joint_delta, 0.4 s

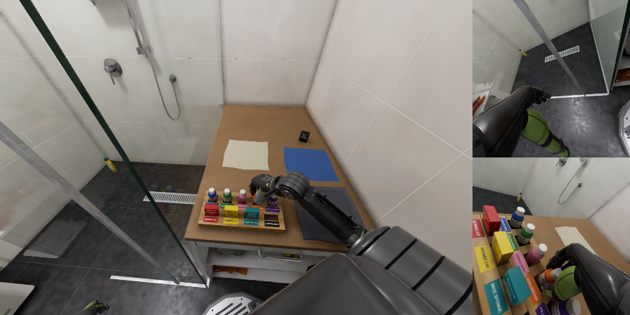R joints -9 40 1 134 29 -77 25, 382 -277 885, 7 4 -100, 100 5 7, 26, tips 16 25 124, 21 65 125, 4 67 125, -12 61 122, -28 63 109. L joints -30 42 -3 120 22 -58 26, 280 321 724, -17 0 -99, -99 0 17, 96, tips 15 12 123, 21 -106 124, 4 -106 125, -13 -107 122, -28 -104 102. Torso joints 445. Base. Head -27 42. Camera 94 -38 1421, 66 -34 -67, -45 -89 0

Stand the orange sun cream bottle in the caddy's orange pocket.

R500500500499500501500504t500498500i500503500m500502500r500503500l500503500 B500500500 E499500
